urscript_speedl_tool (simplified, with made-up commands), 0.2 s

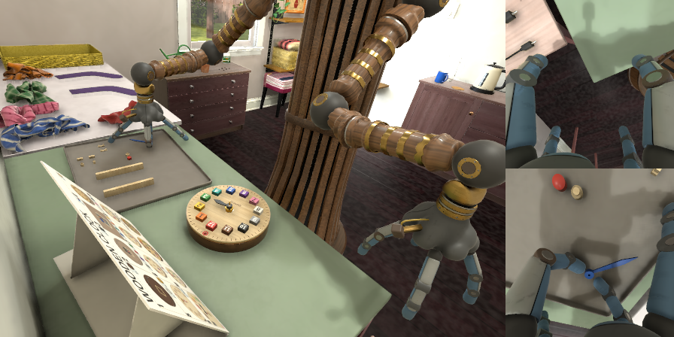R -367 597 1051, 0 100 0, -26 0 97, 27, tips 0 -24 163, 146 0 157, 0 23 163, -146 0 158. L 411 496 407, 0 100 0, -87 0 50, 195, tips 0 110 179, 110 0 179, 0 -110 179, -110 0 179. Base. Camera 603, 6 54 84, 99 -10 0

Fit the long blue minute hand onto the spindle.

right: speedl(in_tool([0.000, 0.000, 0.000, 0.00, 0.00, 0.00]), a=5)
right: rq_move(231)
right: set_thumb([0.000, 0.026, 0.000])
right: set_index([0.000, 0.000, 0.000])
right: set_middle([0.000, -0.024, 0.000])
right: set_ring([0.000, 0.000, 0.000])
left: speedl(in_tool([0.000, 0.000, 0.000, 0.00, 0.00, 0.00]), a=5)
left: rq_move(0)
left: set_thumb([0.000, 0.000, 0.000])
left: set_index([0.000, 0.000, 0.000])
left: set_middle([0.000, 0.000, 0.000])
left: set_ring([0.000, 0.000, 0.000])
set_base([0.000, 0.000, 0.00])
